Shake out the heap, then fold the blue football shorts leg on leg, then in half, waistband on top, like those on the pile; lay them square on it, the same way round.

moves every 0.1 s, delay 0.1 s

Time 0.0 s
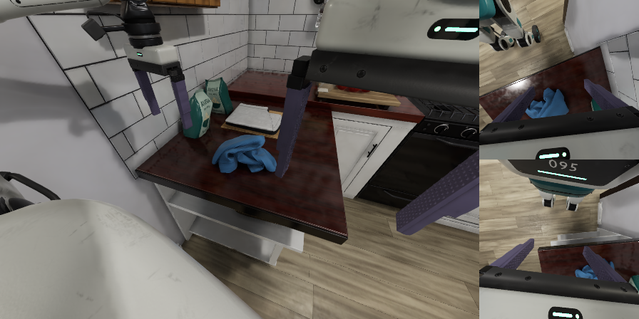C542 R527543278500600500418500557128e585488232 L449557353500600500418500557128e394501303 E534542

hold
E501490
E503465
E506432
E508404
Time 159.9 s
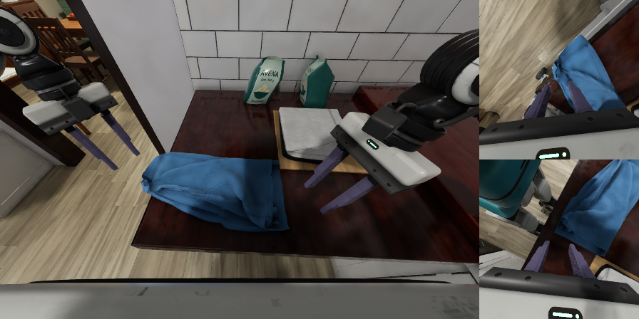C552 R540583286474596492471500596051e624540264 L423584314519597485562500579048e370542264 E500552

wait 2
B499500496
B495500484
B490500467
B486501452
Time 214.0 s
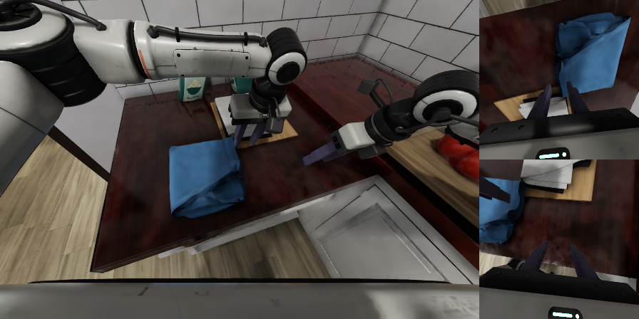C552 R554595322473591530594517531060e628547254 L501590335480595523404486474040e442519300 E500552

hold
B499500504
B495500516
B489500533
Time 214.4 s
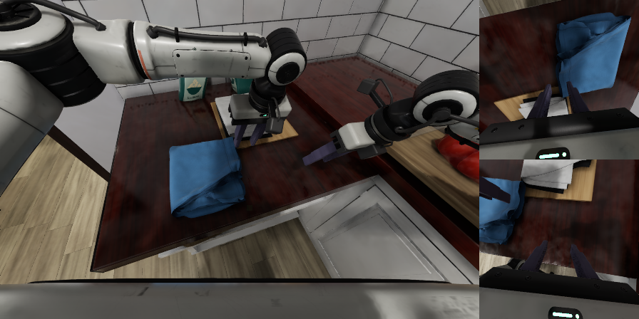C552 R554595322473591530594517531060e628547255 L501590335480595524404486474040e441519299 E500552

R498499500 L498500499 B484499549
B482499559
B481499561
B482499556
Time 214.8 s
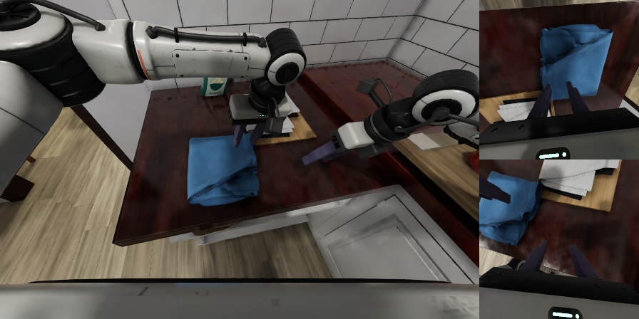C552 R553595322473591530594517531060e627547256 L501590335480595524404486474040e440519298 E500552

B486499544
B491500528
R501501501 B497500511
R501501500 L501500501
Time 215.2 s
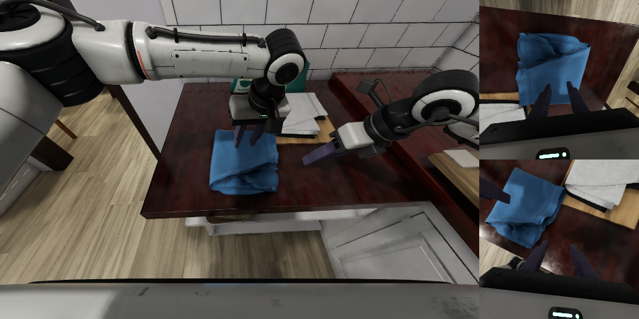C552 R553594322473592530594517531060e628547255 L501590335480595524404486475040e442519301 E500552

hold
hold
hold
hold
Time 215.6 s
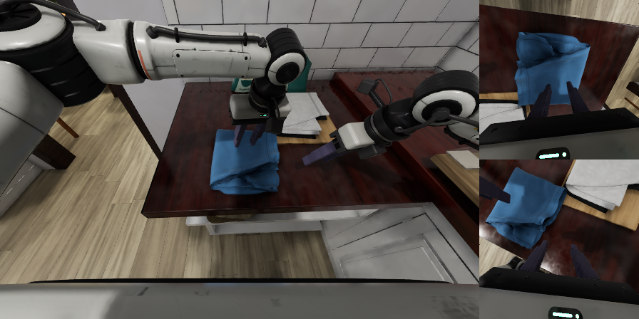C552 R553595322473591530594517531060e628547254 L501590335480595524404486474040e442519300 E500552

R501500500
hold
hold
R498500503 L499501499501500500504
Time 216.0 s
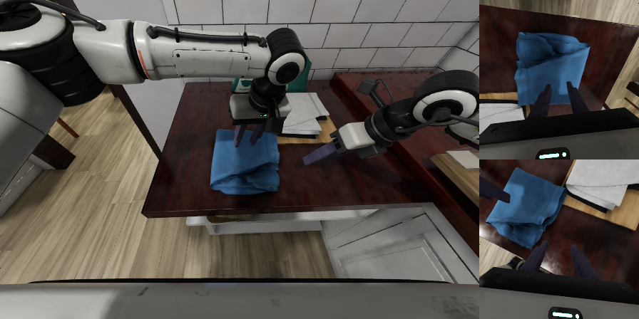C552 R554595322473591530594517531060e628547254 L501590335480595524404486474040e442519300 E500552

R488500516503502499500 L492504496504503498500
R477499530505504497500 L485508492507505495509
R471499537506505496500 L481509489508505493500
R471499538506506497500 L481509488508506494504
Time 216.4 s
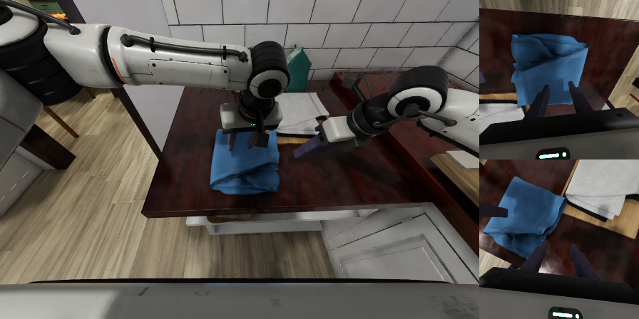C552 R545594333478590537595512527060e621551267 L496592332488593534402495479049e430519300 E500552

R472499537506506497500 L482509488508506494500
R472498537507505497500 L482510487508506494504
R472498537507505497500 L482510488508506494500
R472498537507506496500 L482509488508506495505
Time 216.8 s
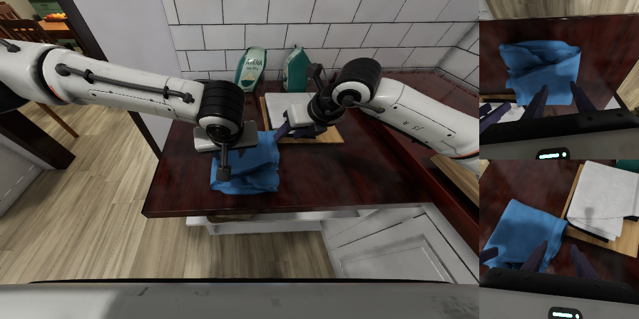C552 R533594349485588546598506520060e606553282 L487597326500589546401506489057e414522297 E500552

R472499537507506496500 L482508488508506495500e469506489
R471499535506505497500 L483508488507505494500e468506487
R468503523505504497500 L489507492504503496500
R463506509504504496500 L495506497502502499500
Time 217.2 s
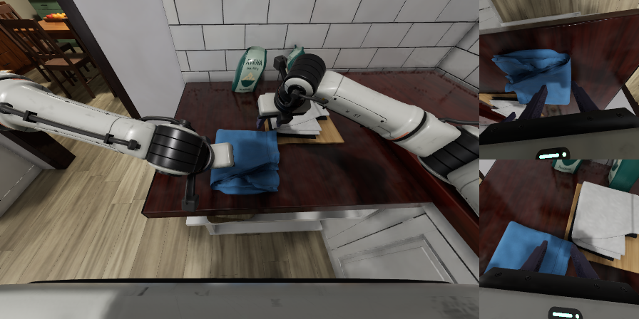C552 R520594363494584554599499512060e589553293 L481600322511583555401515497062e402524293 E500552

R462508503504503496500 L499505499
R461508503503503496500 L498504499500500499500
R461509503503503496500 L498504499501501499500
R460509503503503496500 L497505499501501499500
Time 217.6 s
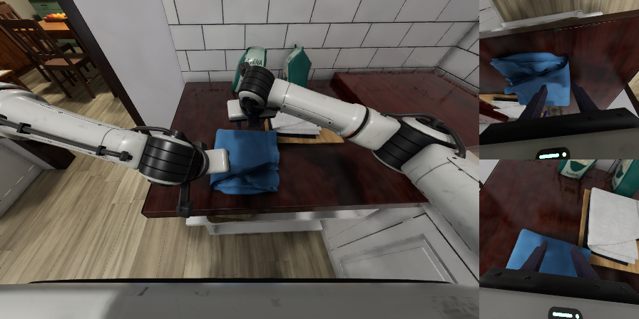C552 R502598365503582558599492507060e569554299 L480602321512582556401516499062e400526292 E500552

R461509503503503496500 L498505499
R461508503503503496500 L498504500501501499500
R461508503503504496500 L498504500
R463507503503503496500e451490495 L498504499501501499500
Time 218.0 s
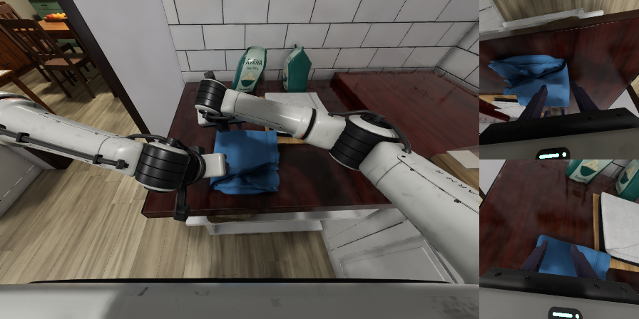C552 R485602367512579560599485501060e547553299 L479604321514581557401517500062e398528291 E500552

R477504502 L499503499
R493501501501500500500
hold
hold
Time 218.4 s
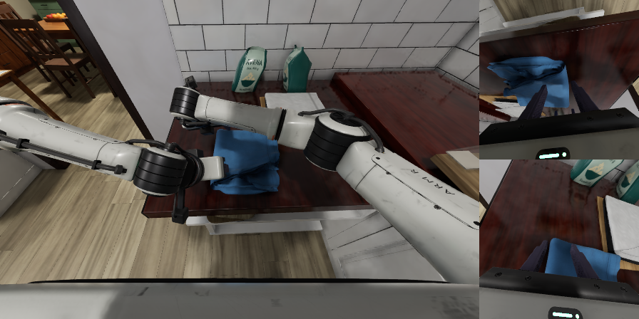C552 R479603367514577562598483499060e539551298 L478605321515581557402517501062e397529291 E500552

R500505500 L500504501
R500510500 L500509502
R501513501 L500511502
R500512501500500499500 L500510502
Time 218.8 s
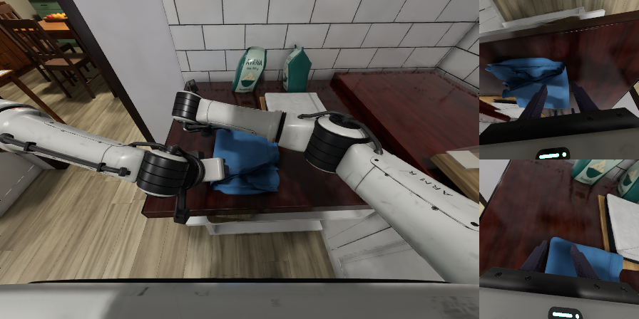C552 R479607367514578562599483499060e539553298 L479608321515581557402517501062e397531291 E500552

R500512500 L500510502
R499512500e498501499 L500510502500500499500
R500512500e500499500 L501510502
R500511500500500500488e499499500 L500509501500500500486
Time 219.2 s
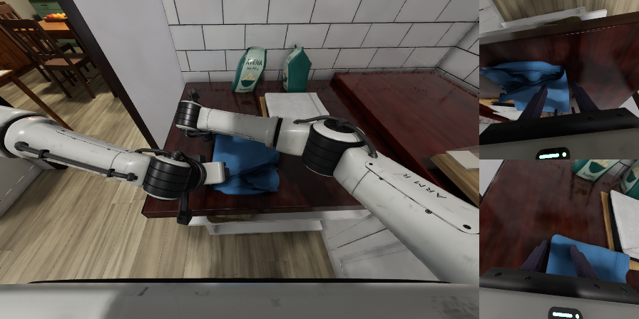C552 R479612367515577562598482499060e538554297 L479612322516581557402518501062e397534291 E500552

R502507501500500499500 L502505501500500499500
R503502500500500498481 L503502500500500497479
R504500500499500498500 L504500500500500496500
R504500500499500498474 L504500500500500496478
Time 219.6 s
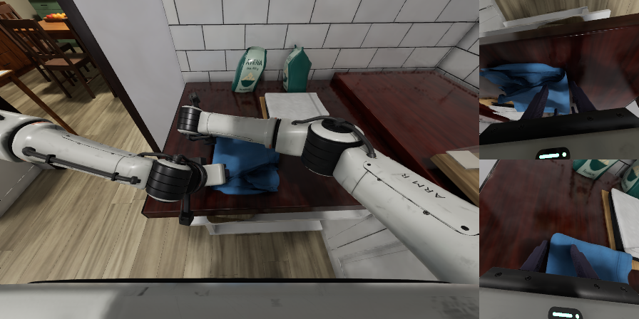C552 R480614367517577561598479499042e538553297 L480614323518580557402522501041e397536291 E500552

R504500500500500498500 L504500500500500496500e495499498
R504500500500500497493 L504500500500500495493
R505500501500500497500 L504500500500500493500
R504500500500500498493 L504500500500500492494
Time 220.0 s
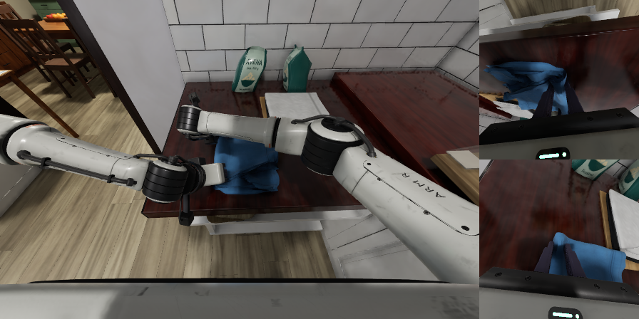C552 R482613367520576561597476499028e537553297 L482613323525578557404530501028e394537289 E500552

R505500500500500498500 L504500500500500493500
R504500501500500497494 L504500500500500494494
R504500501500500497500 L504500500499500494500
R503500500500500498496 L504500500499500494496
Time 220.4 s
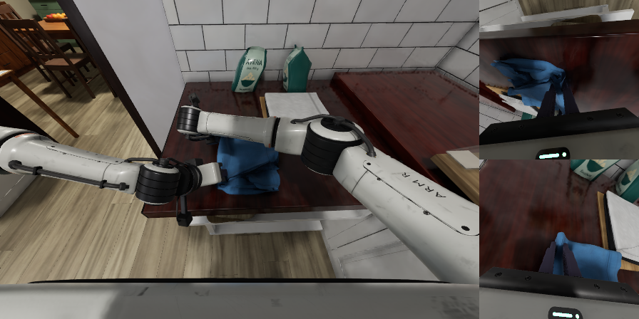C552 R483613367522576562596472500018e537553297 L483613323532576557408539501017e390540286 E500552

R504500500 L503499500500500496500
R504500501500501499492 L503499500500500498492
R503500501 L503500500
R502501500
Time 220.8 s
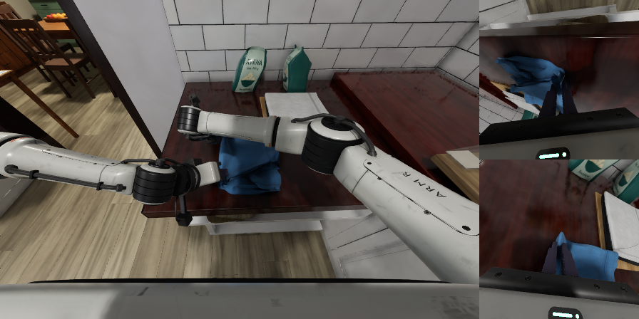C552 R485612367524575562596471499011e537552297 L484613323535574557409542500013e389541286 E500552

L501500500
L501500500
R501502501
hold
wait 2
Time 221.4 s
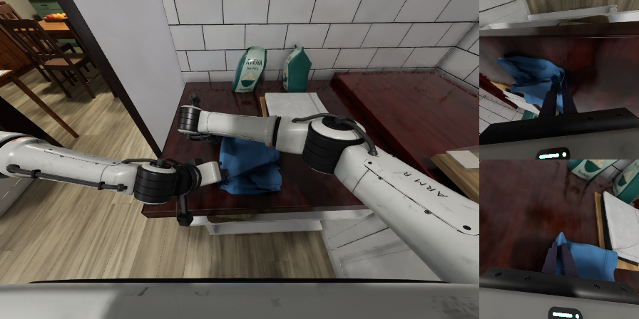C552 R485612367524575562596471499011e538552297 L485613323535574557409542500013e389541286 E500552

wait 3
R505494501500500501500 L505492500500501498500
R509485501500500502500 L509484501500501495500
R510481501500500503490 L511481501500500494500e498492499
R511480501500500502500 L512480501500500494500e501490501
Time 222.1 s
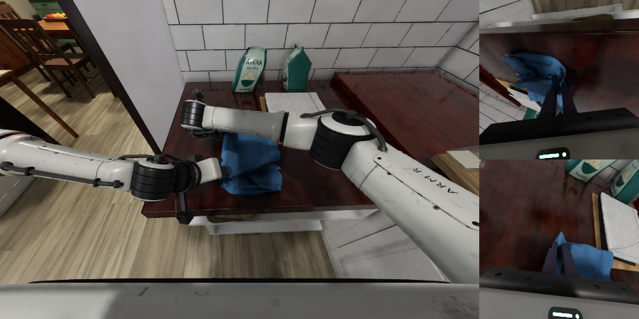C552 R488607367521576562596473499010e543550299 L488608323539572557412547501013e389539285 E500552

R515477502500500502500 L516478502501499494500
R519475503500500503500 L519476502501499494500
R521473503500499503500 L522473502501499494500
R522474502500499503500 L522473502501499494500
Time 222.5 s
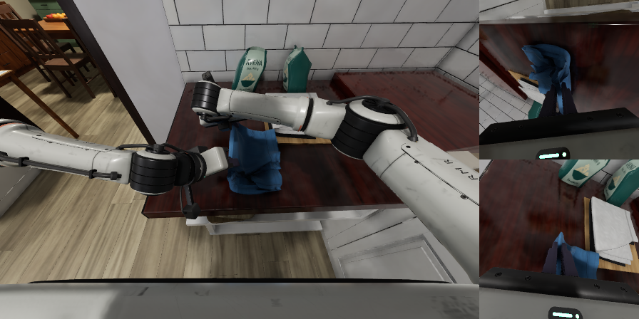C552 R496597368518577562597477500010e554545301 L496597324545568558417555500013e392537288 E500552

R521473503500500503500 L522474503501499494500
R521474503500500503500 L521474503500499494500
R520476503500499502500 L520476502500499494500e512489507
R519479503500499502500 L519479502501499495500
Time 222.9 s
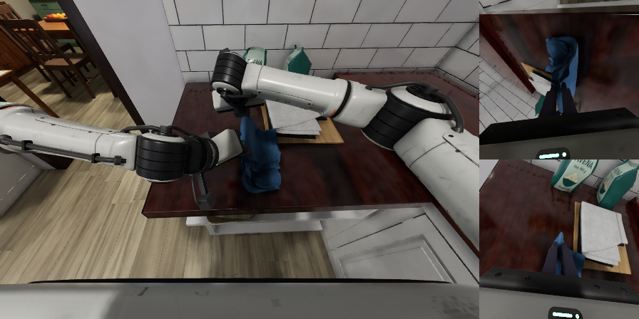C552 R505585369514577562598482501010e566540301 L505585325550564559422562499013e397533291 E500552

R517480503501500503500 L518480503501499496500
R517480503501500503500 L518480503501499496500
R518480504500499503500 L518479503501499496500
R517479504500499503500 L518479503501499496500
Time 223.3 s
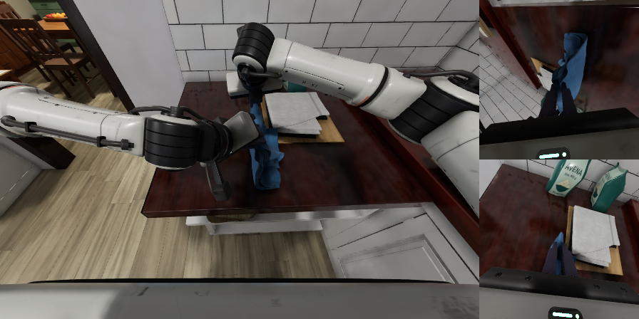C552 R513576371509578562599486502010e575537300 L513576326552560561426567498013e404530295 E500552

R518480503501500502500 L518480503501500496500e513491505
R517480503501500502500 L518480502501500495500
R515478504501500503500 L516478503501499495500
R514477504501500503500 L514476504501499496500
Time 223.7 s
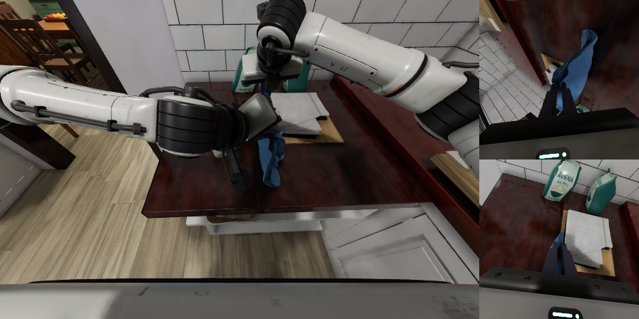C552 R520567372506577563599490503010e582534298 L521567327555556562430572498013e409527297 E500552

R513476504501500502500 L514475504500500496500
R513475504501500502500 L514475503500500496500e510488501
R513476504501500502500 L514475504501499496500e510486501
R512478504501500502500 L512477504501499496500e509490501
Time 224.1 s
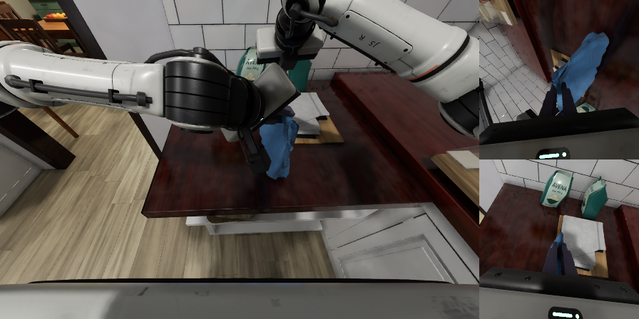C552 R526556374503577564600493503010e586530296 L527556329558552563434575498013e414522297 E500552

R507486503 L507486502e505496501
L502495501
R500500500500500500500
R500500500 L500500499
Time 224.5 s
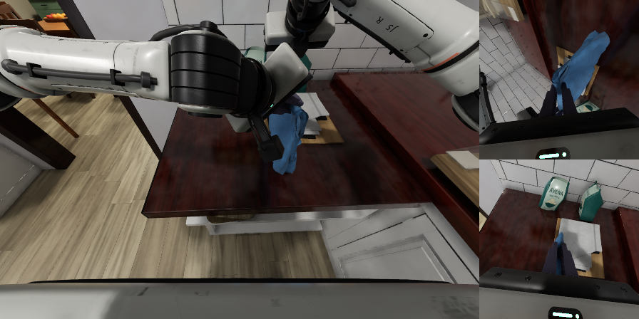C552 R528553374503577564600494503010e587529296 L529553330559551563436577498013e415521298 E500552

hold
hold
hold
hold
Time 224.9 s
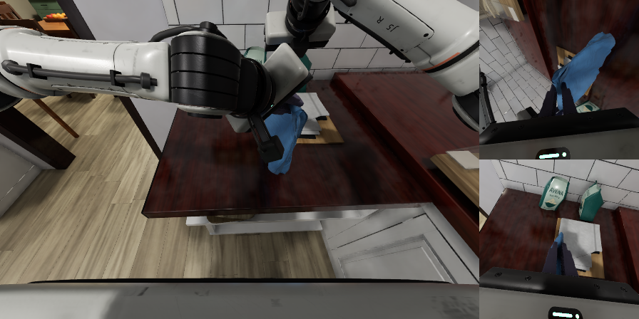C552 R528553374502577564600494503010e587529296 L529553330559551563436577498013e415521298 E500552

hold
hold
hold
hold
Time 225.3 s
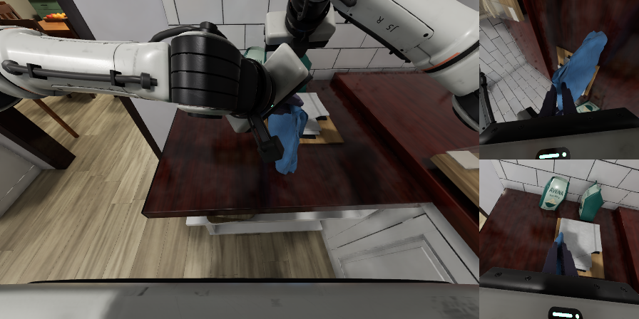C552 R528553374502577564600494503010e587529296 L529553330559551563436577498013e415521298 E500552

hold
hold
hold
hold
